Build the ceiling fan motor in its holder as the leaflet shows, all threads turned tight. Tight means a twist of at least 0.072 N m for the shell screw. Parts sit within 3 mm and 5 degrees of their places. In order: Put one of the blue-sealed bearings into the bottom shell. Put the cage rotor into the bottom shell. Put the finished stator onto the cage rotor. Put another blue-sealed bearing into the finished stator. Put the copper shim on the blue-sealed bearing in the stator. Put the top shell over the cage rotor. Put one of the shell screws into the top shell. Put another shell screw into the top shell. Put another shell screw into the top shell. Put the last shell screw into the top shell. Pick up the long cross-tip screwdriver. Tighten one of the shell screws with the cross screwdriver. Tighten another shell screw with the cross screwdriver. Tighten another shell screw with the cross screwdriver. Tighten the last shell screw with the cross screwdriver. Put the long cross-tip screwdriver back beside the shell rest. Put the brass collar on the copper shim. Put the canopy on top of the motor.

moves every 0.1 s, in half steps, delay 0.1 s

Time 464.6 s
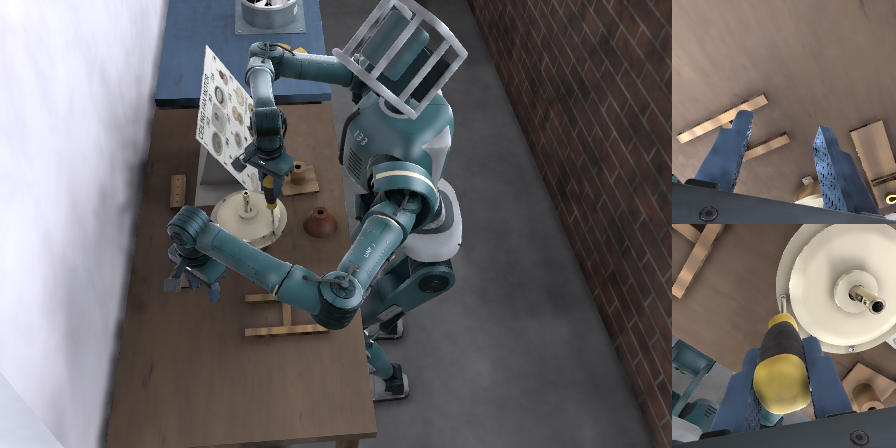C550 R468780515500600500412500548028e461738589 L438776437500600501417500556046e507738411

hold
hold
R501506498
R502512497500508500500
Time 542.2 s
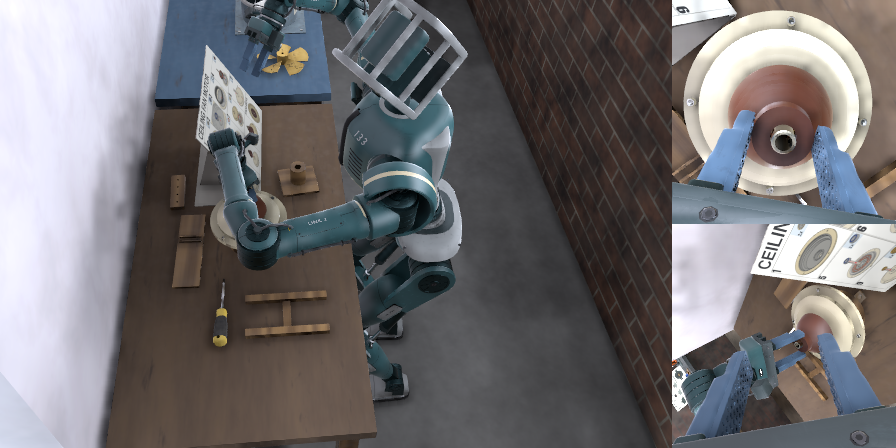C550 R449748590461571442541570558049e516746669 L449800530515598515571500430043e467750451

L500510500
L500510500
L500512500
hold
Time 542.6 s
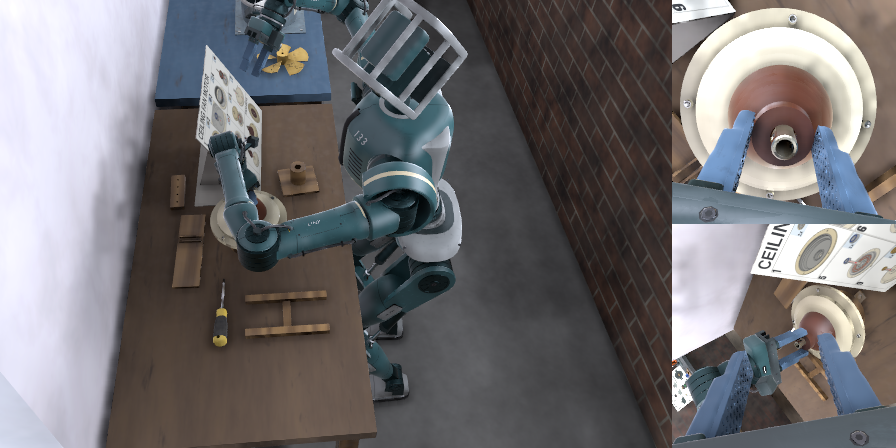C550 R449748590461571442541570558049e516746669 L449803530515598514571500430043e467751451

L500500500
hold
hold
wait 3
L500500500500500500519
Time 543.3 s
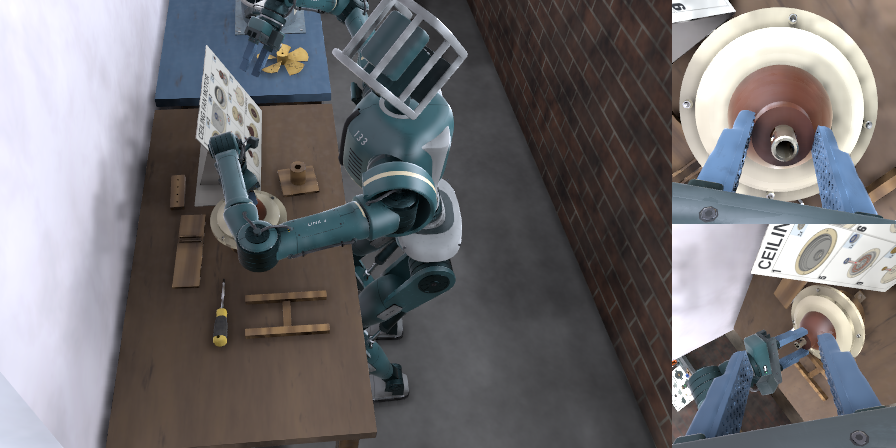C550 R449748590461571442541570558049e516746669 L449803530515598515571500430043e467751451

hold
hold
hold
hold
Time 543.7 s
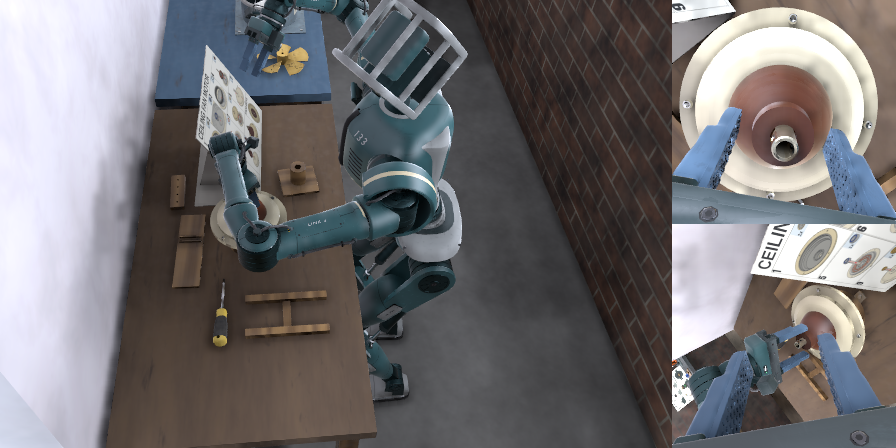C550 R449748590461571442541570558049e516746669 L449803530515598515571500430062e467751451

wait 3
L500486500
L501466498
L501438496
L500416490499500502500
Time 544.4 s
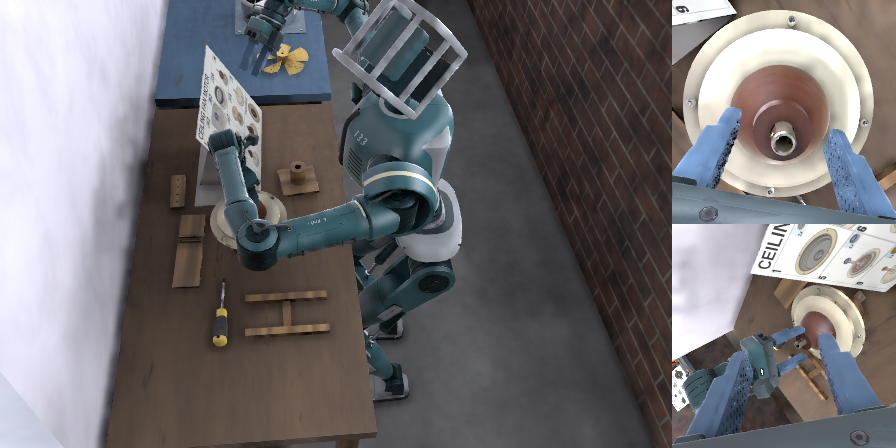C550 R449748590461571442541570558049e516746669 L449800530515598515571500430062e467749450

L503418465
L506430436
L508448413
L509464401498500499500
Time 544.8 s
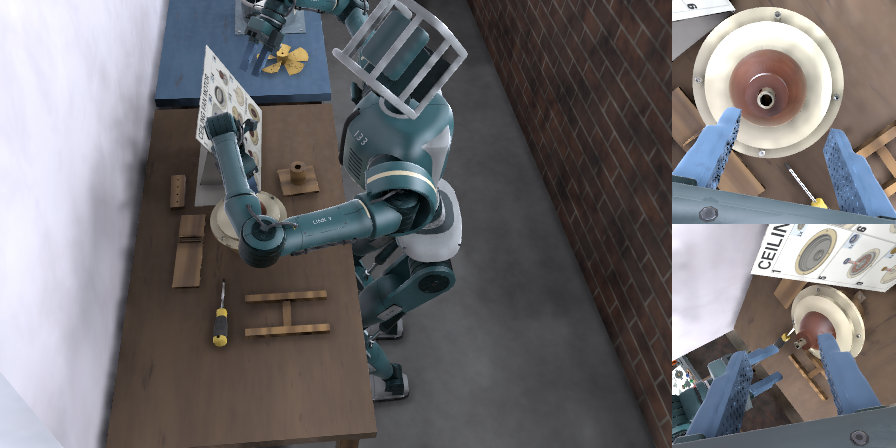C550 R449748590461571442541570558049e516746669 L450782522514598514571500430062e471742445

L509472401
L509474408e550492437
L507482431
L503490458
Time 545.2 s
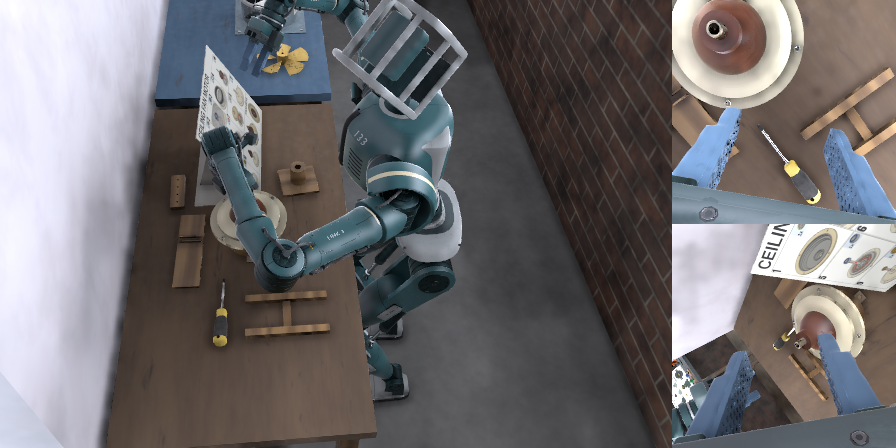C550 R449748590461571442541570558049e516746669 L452776503514598514571500430062e481740429

L501494481
hold
L500500500
hold
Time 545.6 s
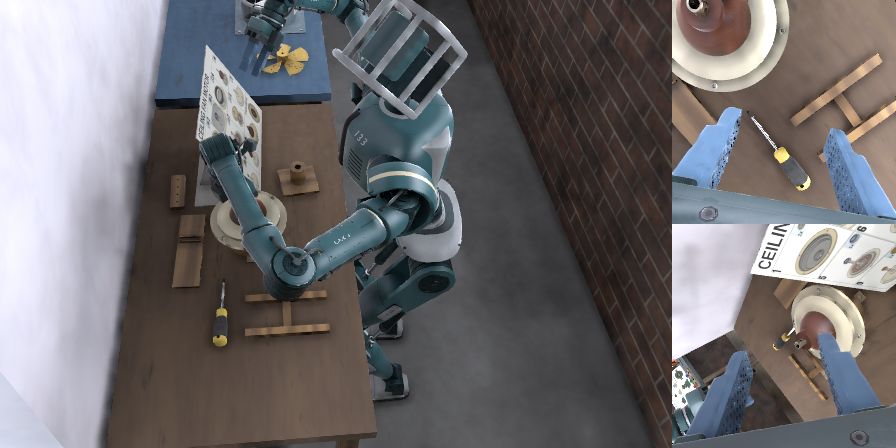C550 R449748590461571442541570558049e516746669 L453773495515598514571500430062e485740426

hold
hold
hold
hold
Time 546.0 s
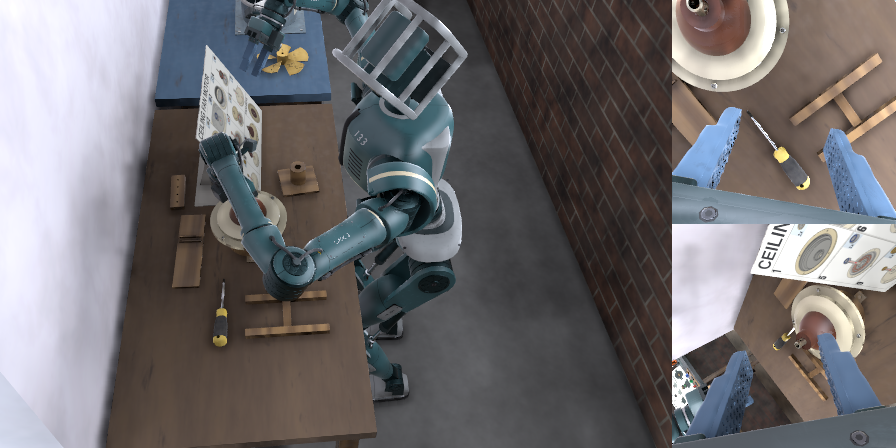C550 R449748590461571442541570558049e516746669 L453773495515598514571499430062e485740426

hold
hold
hold
hold
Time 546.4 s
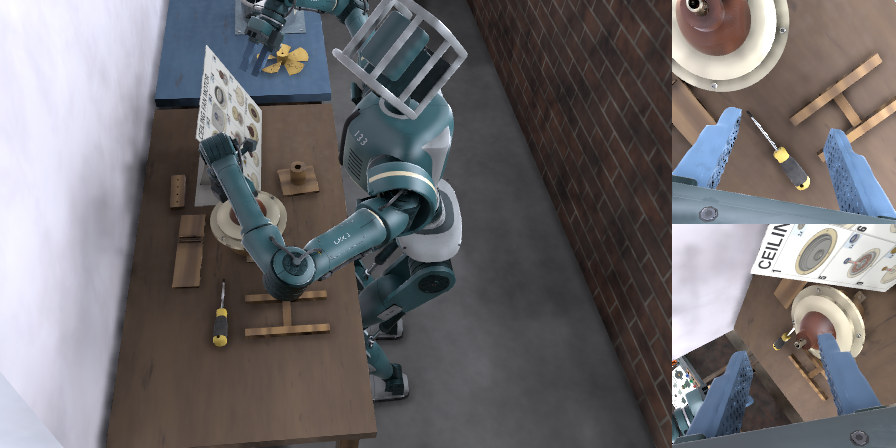C550 R449748590461571442541570558049e516746669 L453773495515598514571499430062e485740426

done
